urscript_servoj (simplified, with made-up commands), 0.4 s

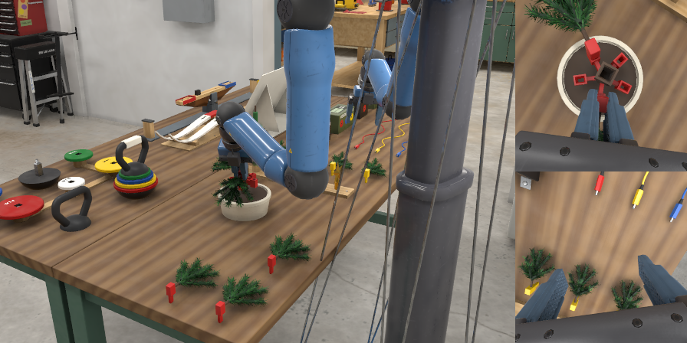R joints 36 21 87 5 -102 -172, 495 -496 160, 13 0 -99, -67 -74 -9, 94. L joints -5 -8 117 17 -92 136, 433 118 141, 25 -32 -91, -79 -61 0, 13. Torso joints 778. Base. Camera -724 1010 763, 71 -59 -39, -64 -77 -1
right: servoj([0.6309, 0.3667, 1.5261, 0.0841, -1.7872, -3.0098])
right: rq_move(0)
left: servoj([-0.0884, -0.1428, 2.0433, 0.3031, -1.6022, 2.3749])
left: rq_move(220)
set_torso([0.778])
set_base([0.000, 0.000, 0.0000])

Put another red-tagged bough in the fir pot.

left: servoj([-0.0906, -0.1492, 2.0209, 0.3015, -1.5739, 2.3680])
left: rq_move(255)
set_base([0.000, 0.000, 0.0002])
